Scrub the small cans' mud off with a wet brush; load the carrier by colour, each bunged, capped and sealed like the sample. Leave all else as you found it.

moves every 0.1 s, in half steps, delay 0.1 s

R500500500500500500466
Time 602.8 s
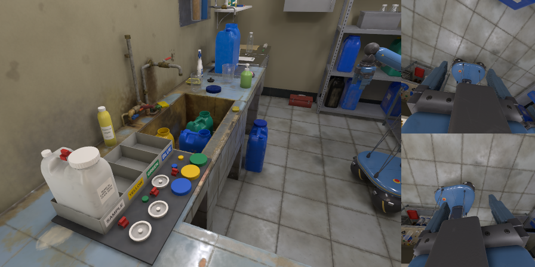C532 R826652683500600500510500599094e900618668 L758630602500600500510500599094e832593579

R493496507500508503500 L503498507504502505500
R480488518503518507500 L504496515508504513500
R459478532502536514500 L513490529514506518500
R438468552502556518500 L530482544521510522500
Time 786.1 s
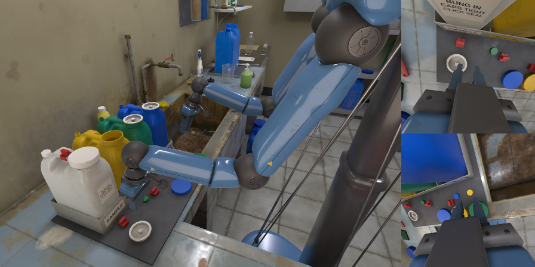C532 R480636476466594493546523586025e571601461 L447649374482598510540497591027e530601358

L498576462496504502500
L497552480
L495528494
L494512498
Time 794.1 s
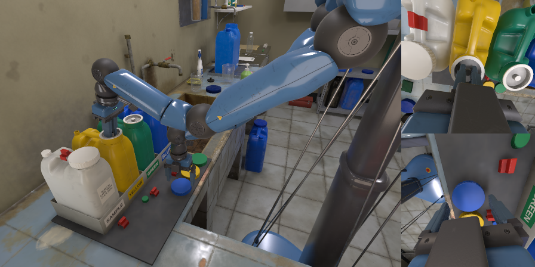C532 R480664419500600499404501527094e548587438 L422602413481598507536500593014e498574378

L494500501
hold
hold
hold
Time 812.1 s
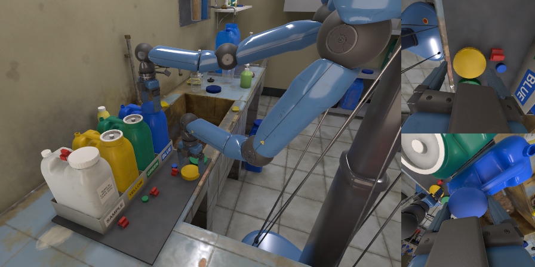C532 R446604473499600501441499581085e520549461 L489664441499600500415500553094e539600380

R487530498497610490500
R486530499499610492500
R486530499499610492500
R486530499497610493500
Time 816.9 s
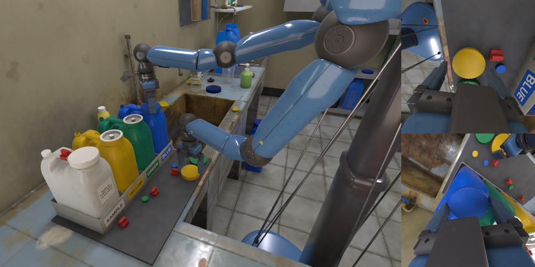C532 R445605473499600499538500408094e519548461 L489664441500600500415500553094e539600380

hold
R496520499 L494516501
R496504499 L494528501
R493482503498496496500 L494536501
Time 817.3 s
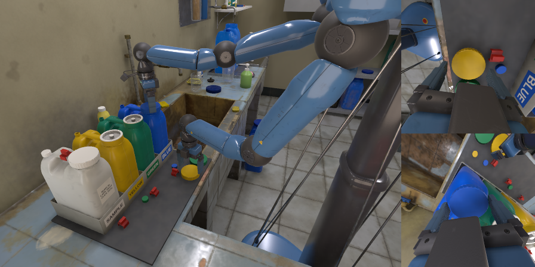C532 R445603473500600499538499408094e519547461 L489666442500600500415500553094e539600380

R491466506498488503500 L494540501
R498468513495472514500 L494532501
R514488522495458521500 L496520499500500500460
R534518532500454524500 L497510500500500500460
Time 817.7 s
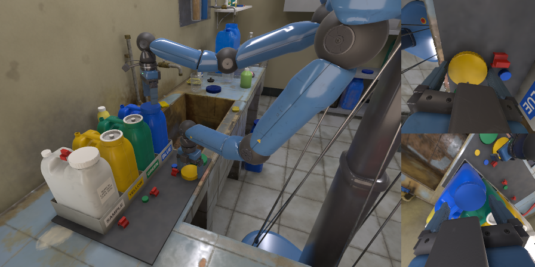C532 R447595475492600496552501414094e521553463 L488673442500600500415500553094e538599382

R549544538504458522500 L497504500500500500460
R557566541507468517500
R558582542513478512500 L496504499
R558590539516482509500
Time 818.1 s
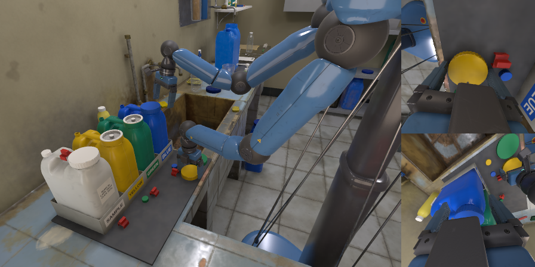C532 R460605483478597496573514433094e537577467 L488673442500600500415500553094e538599382

R556592535517482507500
R555590533516482504500 L496504499501500498490
R549584531516484502500 L496504499501500498490
R535564523513488502500 L496496499500500500490
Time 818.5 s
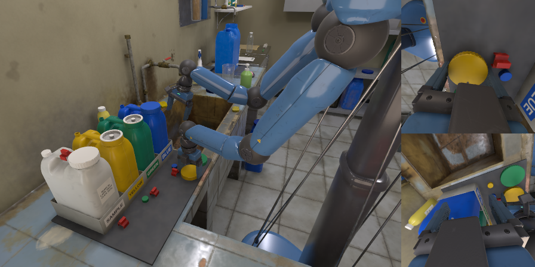C532 R473624491473596505580525446094e555593466 L488673442500600500415500553085e538599382

R521542515509492501500 L496482499
R507522507 L492458497500496500500
R497510500 L485434494499490502500
L471416486499478504500
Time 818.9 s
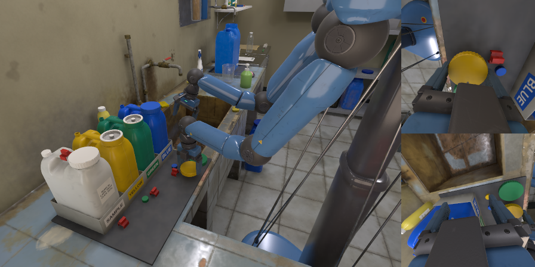C532 R478631494471595509583529452094e564598465 L488665441499600500414499551085e538600381

L456404478501464508500
L444400472503452512500
L435400468506444516500
L427404465507438517500
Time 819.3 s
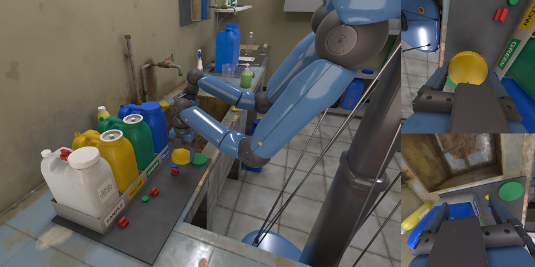C532 R478631493472596509583529451094e564598465 L478643436491600501403491523085e537600379

L426408462510436517500
L425408461512436518500
L422410461514436518500
L419412462518438516500
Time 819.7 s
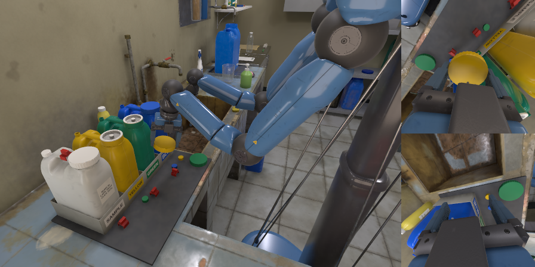C532 R478631493472596509583529451094e564598465 L463621428476597502406478473085e531598379

L416416459520442517500
L413422457521448512500
L408432456521456505500
L407446458518466496500
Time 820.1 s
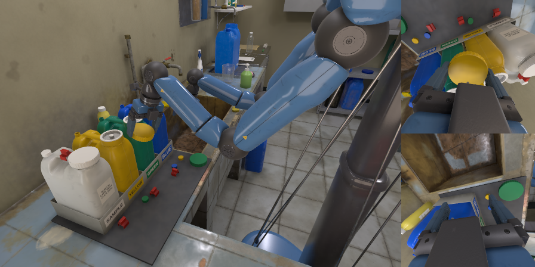C532 R478631493472596509582529451094e564598465 L445602419465594505429477434085e521593379

L409460459514476488500
L430476467511484485500
L454488479507492487500
L477498491502498494500
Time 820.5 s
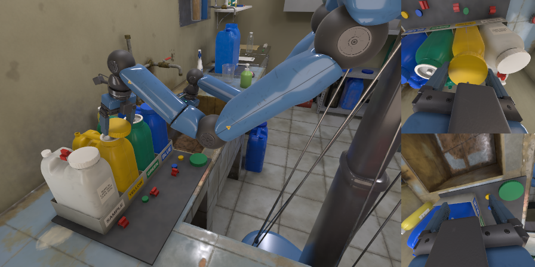C532 R478631493472596509583529451094e564598465 L429594411473596509440490420085e505582377

R497504500 L491500499
hold
hold
L493506500
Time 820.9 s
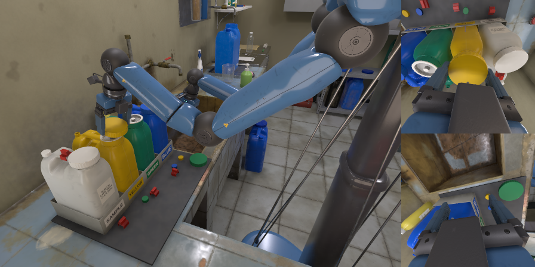C532 R478631494472596509582529451094e564598465 L428593410474596509440492420085e502580376

hold
L491506499
R494506501 L490508500
R494506501
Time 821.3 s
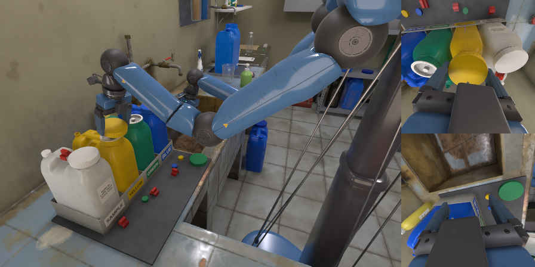C532 R478631493472596509583529451094e564598465 L427593410474596509440492420085e502580376

L492504501
hold
hold
L492508501498500496500
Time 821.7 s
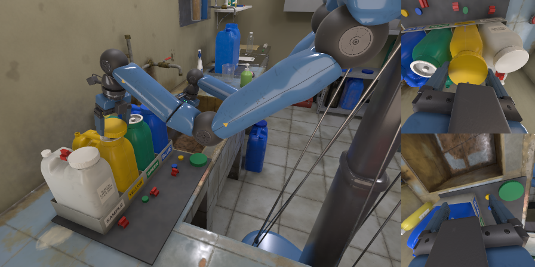C532 R478631494472596509582529451094e564598465 L427593410474596509440491420085e502579376

L490510503497500490500
L486514505495500486500
L483520507493500483500
L479522509492500480500
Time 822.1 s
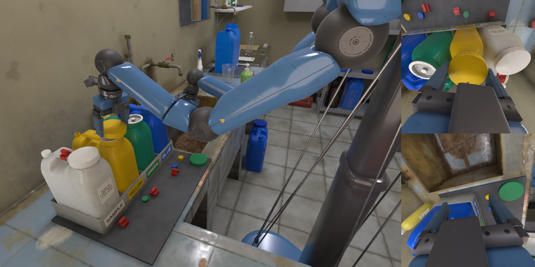C532 R478631494472596509582529451094e564598465 L426595411481598506440494420085e499576377

L477522511494500478500
L479522509494500481500
R497506498 L480522508494500484500
R504516488501494496500 L484524506495500489500
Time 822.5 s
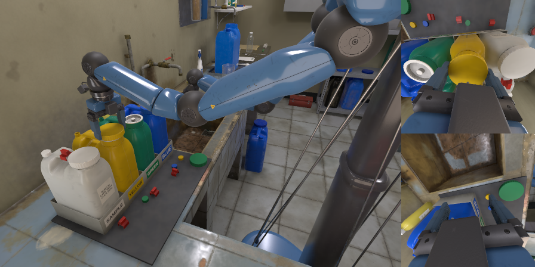C532 R478631494472596509582529451094e564598465 L423599412497600501440499420085e492566380

R513530472501484491500 L488522503
R526550450502472484500 L492520501
R539568432502464477500 L492514501500506500500
R546580422501458474500 L492510501501534498500
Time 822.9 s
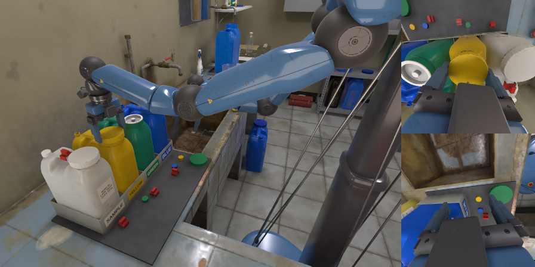C532 R483639485479598506591522465094e566599463 L422603413500600500439500421085e490562381

R547584421500454476500 L490508500501566498500
R544586426498456479500 L490508500500590500500
R536582437496462482500 L492508501500604500500
R523568458497474488500 L492508501500610500500
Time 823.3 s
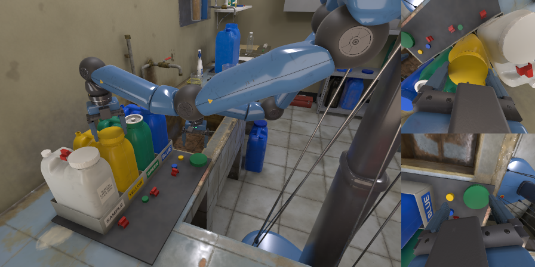C532 R494656469495600502600505498094e571601458 L422603413500600500407500463085e490562381

R510548475499486492500 L490508500501612498500
R503526490 L490508500501612498500
L490508500501612498500
L490508503501614498500
